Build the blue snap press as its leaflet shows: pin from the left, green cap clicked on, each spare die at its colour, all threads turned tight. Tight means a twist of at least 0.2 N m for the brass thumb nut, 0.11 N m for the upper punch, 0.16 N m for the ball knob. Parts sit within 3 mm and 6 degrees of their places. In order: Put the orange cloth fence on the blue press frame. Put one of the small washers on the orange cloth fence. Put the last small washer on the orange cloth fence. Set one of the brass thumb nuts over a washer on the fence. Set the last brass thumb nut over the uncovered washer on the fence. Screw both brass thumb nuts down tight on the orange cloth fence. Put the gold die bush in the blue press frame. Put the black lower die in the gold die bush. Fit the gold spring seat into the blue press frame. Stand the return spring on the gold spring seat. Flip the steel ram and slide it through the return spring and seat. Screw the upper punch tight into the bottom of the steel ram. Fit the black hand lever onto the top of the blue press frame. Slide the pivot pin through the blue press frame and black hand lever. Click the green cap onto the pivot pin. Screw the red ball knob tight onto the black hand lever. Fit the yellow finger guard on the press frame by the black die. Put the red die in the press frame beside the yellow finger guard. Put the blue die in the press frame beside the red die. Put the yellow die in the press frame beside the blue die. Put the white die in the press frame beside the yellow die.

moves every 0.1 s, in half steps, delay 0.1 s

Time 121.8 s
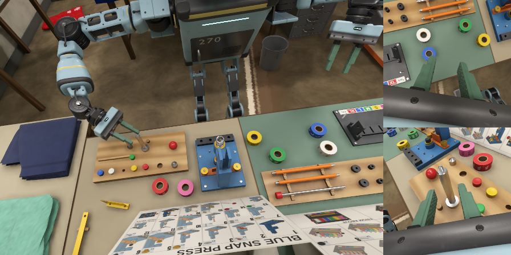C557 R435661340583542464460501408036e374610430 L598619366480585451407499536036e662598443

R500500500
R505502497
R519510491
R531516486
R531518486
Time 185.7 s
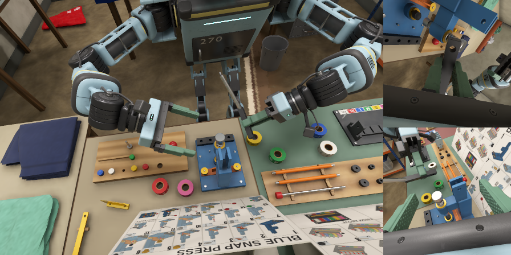C557 R494612314591540492491501400100e405610381 L524627326411545489458412478017e622616389

L422442435464512540500
L442476455476506527500
L467510477488502513500
L488516491494500507500
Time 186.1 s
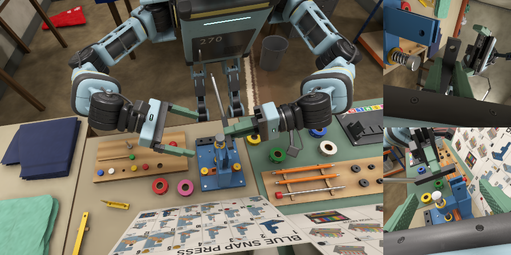C557 R494612313591540492491501400100e405610381 L511622315404524488477403497017e607624384

hold
hold
hold
L500498500502500501500
R498504501500500500460 L498500499
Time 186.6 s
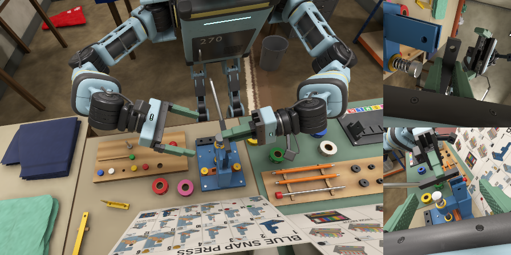C557 R494612313591540492491501400100e405610381 L511623315403522488478403498017e607625384

R481514509502502501460 L494508498
R458528518501504502460 L490518497502498499500
R433544527501506504460 L490518497
R416554533501508504464 L496512501
